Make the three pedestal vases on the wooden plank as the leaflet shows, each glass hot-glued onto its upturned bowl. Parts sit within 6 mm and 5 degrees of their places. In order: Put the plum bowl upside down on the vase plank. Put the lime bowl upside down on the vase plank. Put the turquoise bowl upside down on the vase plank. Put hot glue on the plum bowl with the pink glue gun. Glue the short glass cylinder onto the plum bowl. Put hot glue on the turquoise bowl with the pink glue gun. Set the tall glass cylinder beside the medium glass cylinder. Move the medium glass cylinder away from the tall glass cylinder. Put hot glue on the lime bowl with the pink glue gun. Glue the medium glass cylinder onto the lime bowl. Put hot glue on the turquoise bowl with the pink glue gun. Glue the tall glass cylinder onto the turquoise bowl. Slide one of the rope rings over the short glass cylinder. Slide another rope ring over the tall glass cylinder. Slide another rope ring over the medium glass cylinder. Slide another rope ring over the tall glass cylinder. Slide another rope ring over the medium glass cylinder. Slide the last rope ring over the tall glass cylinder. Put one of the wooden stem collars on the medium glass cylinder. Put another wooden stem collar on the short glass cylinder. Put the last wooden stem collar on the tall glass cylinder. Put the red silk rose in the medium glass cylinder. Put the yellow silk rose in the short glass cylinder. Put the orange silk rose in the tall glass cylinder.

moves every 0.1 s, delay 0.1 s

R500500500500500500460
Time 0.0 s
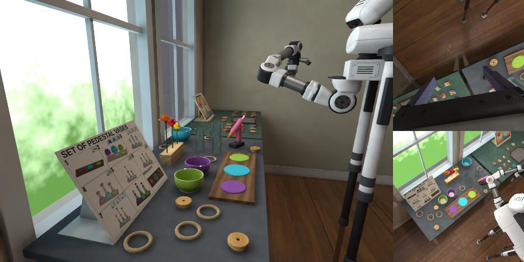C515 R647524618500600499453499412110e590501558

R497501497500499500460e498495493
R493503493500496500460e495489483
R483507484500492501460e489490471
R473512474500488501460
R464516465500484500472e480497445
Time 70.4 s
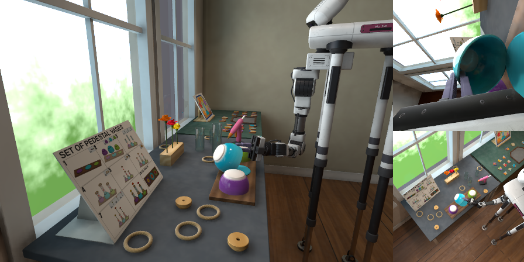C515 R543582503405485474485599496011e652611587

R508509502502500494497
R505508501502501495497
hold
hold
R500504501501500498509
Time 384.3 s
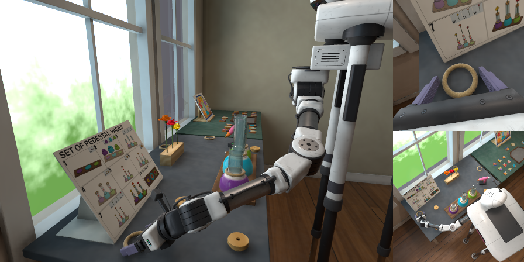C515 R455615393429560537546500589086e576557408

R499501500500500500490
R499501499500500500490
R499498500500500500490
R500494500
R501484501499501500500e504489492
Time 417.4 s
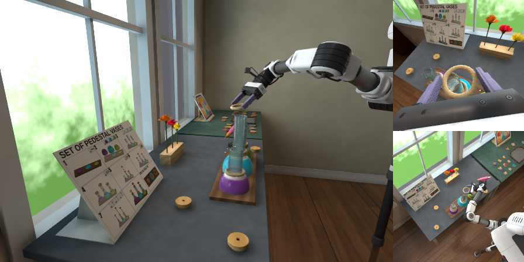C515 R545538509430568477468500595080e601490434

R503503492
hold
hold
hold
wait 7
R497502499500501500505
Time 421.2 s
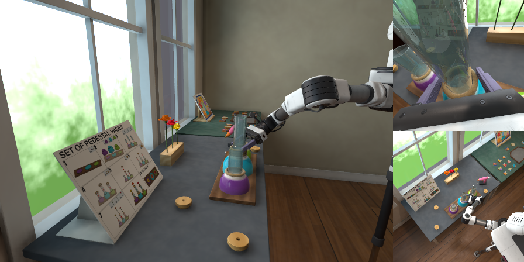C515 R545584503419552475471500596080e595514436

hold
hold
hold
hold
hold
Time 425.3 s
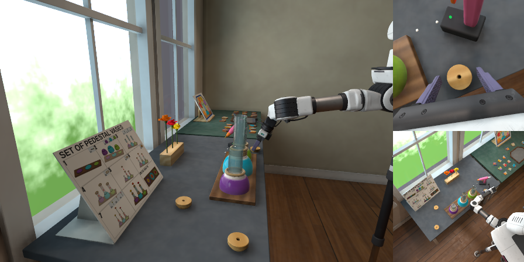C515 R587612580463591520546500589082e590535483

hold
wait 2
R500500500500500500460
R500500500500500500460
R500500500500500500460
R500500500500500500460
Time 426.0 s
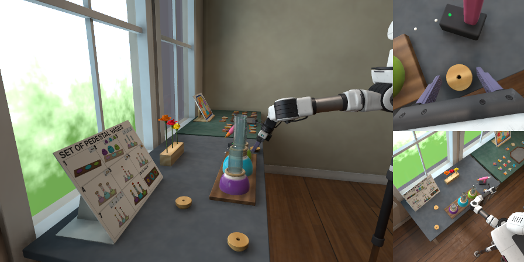C515 R587613580463591520547500589075e590535483

R500500500500500500460
R500500500500500500490
R500497500500500500490
R500493500500500500490
R500484499500499500500
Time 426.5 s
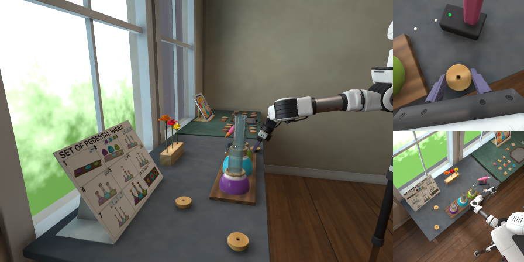C515 R587613580463591520547500589056e590535483

R499472496500498500500
R497460490500496500500
R494451483500492500500e496473486
R492446475499489500500e496468481
R489444469499487500500
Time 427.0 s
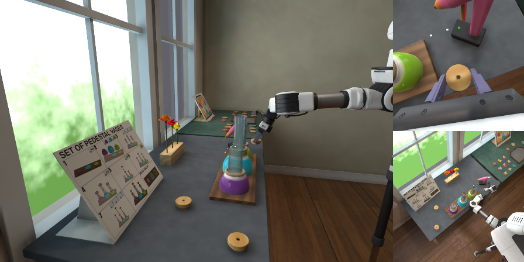C515 R586597577461591518541499591056e588527479

R487443465499486500500
R484442464500486500500
R482444464500485500500e503468474
R480447464500485500500
R478455466499486500500
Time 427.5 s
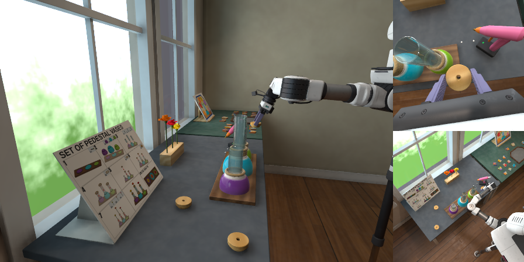C515 R578567559458590508517499598056e588511465

R476467468499487499500
R478480474500490499500
R483492481500493500500
R489498489
hold
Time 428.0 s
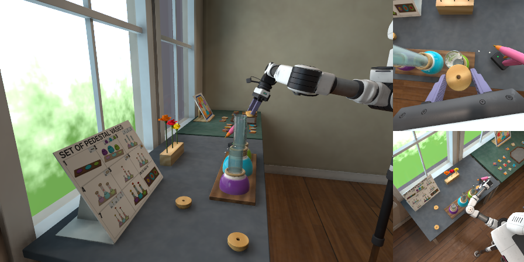C515 R568552544458591499497500600056e590505454

hold
hold
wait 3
R500500500500499500500
hold
hold
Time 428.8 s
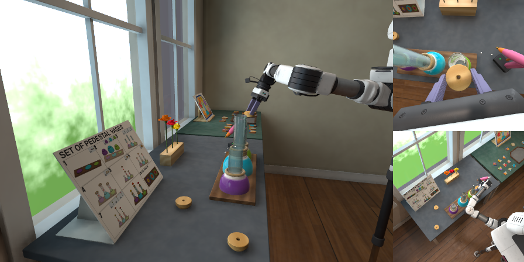C515 R567552543458591498496500600056e591505454

R496500500
R491501500
R485503500e500499499
R481505500
R481507500
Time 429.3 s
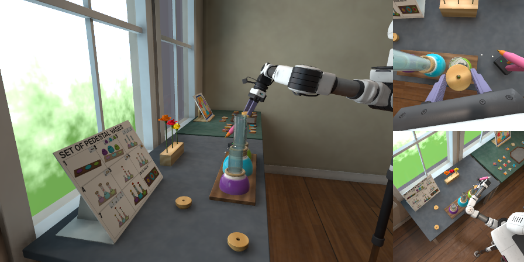C515 R562553543458591498496500600056e590505454

R485510500
R491511500
R496512500
R499511500
R500509500
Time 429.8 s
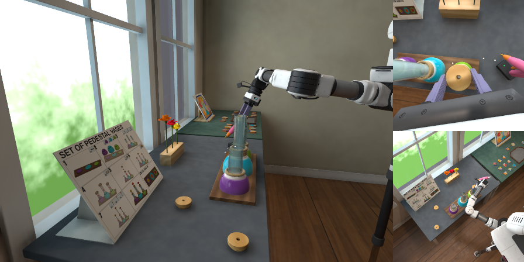C515 R557558543458591498496500600056e590508454

R501506500
hold
R500501500
R500501500
hold
hold
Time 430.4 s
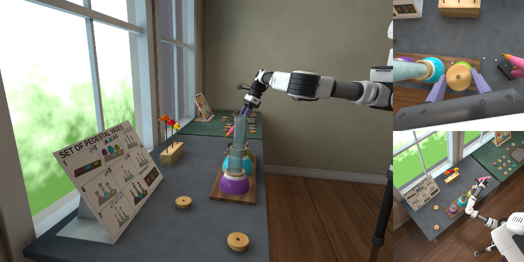C515 R557561543458591498496500600056e590509454

R500500500500500500519
hold
hold
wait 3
R500499500
R501494500
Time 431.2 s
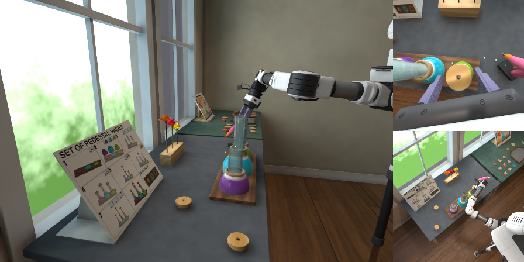C515 R557561543458591498496500600075e590509454

R500487498
R493478492
R483471485500499500500e505484488
R470469476
R459471469500498500500
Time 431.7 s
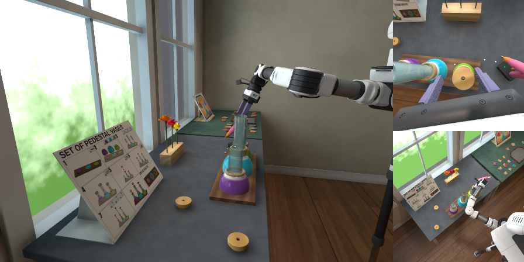C515 R554552540458591498495500600075e591505452

R451478463500498500500
R449485460500498500500e506497481
R451494455500497500500e506498481
R454499451
R460505445500498501500
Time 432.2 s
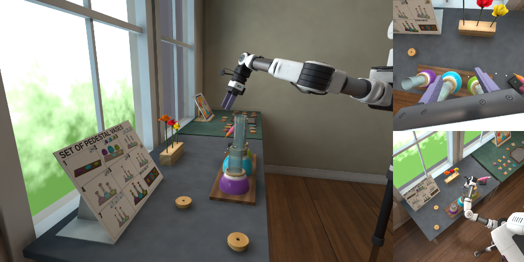C515 R530542520459591496491500600075e594502442

R465510442500497501500e509510472
R469517442e510511472
R472524444500498500500e509515475
R474534447500498500500e508520478
R474540450500497500500e507521483
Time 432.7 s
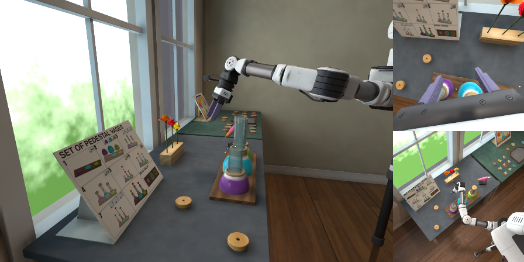C515 R512549491459591495488500599075e598508429

R475544452500497501500
R475544453500497501500
R475544453
R475545453500498500500
R475546453500497500500e500522502
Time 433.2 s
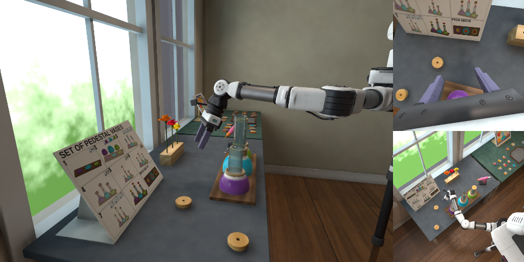C515 R499571466459591493483500599075e601521423

R475545455500497501500e497521507
R477540458e495518510
R481536464500498501500
R486524475
R491514485
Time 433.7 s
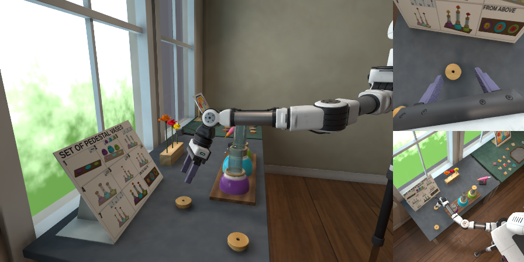C515 R488594443459591492480500598075e599532426

R495506494
hold
hold
hold
hold
hold
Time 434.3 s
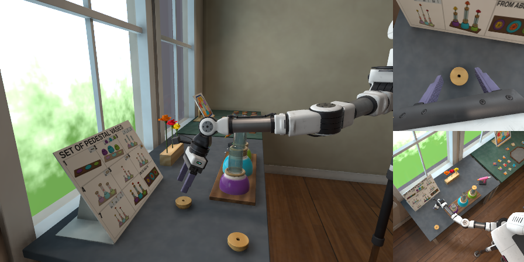C515 R485598439458591492479499598075e598534429

R501502499500500500507
R501506499
R502512498
R502517498
R502522498
R501523499
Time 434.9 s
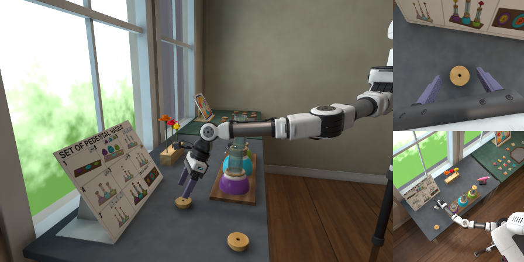C515 R486603438458591492479499598082e599536429

R500522500
R500519500
R500513500
R500508500
R499503500
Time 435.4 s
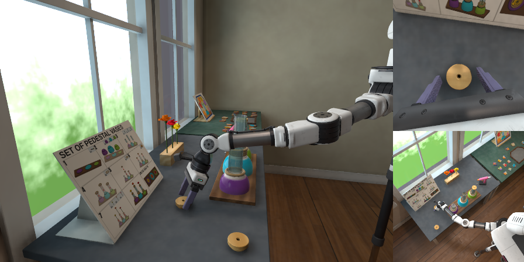C515 R486613438459591492479499598082e599542431

hold
hold
hold
R500500500499500500460
R500500500499500500460
R500500500500500500460
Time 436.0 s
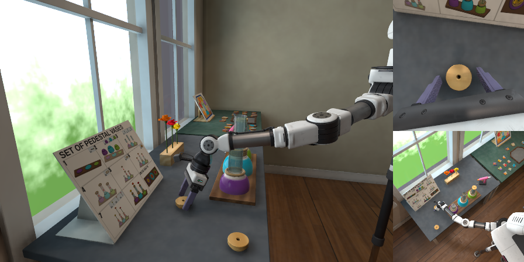C515 R486613438458590491479500598082e599542432

hold
hold
R500500500500500500460
R500500500500500500460
R500500500500500500490
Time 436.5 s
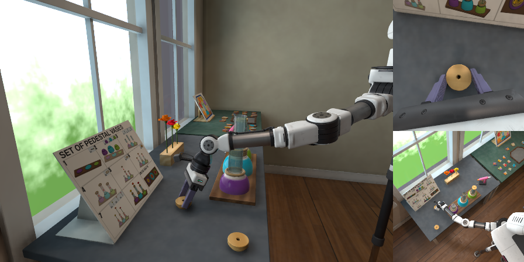C515 R486613438458591491479500598056e599542432

R500497500500500500490
R500493500500500500490
R502483500
R506472500e504485483
R513460499e509478473
R521451498e514475466
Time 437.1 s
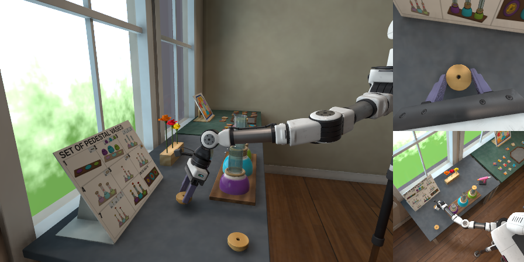C515 R487607438458590491479500598056e600539428

R531447498500502499500e522474460
R540447498500504499500e529475457
R548452500500509499500e535478456
R554457503500514499500e540479457
R557463508500519499500
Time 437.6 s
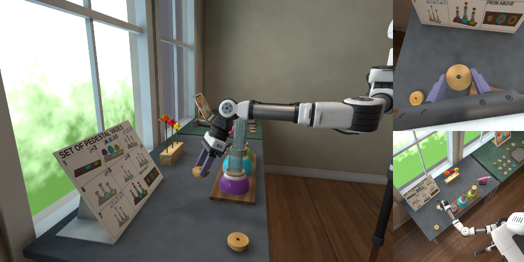C515 R504580437457590493485500599056e613526407

R559467515500522499500
R557472520500522499500
R552479522500520499500
R541487520500516498500e522494487
R528493515501511499500
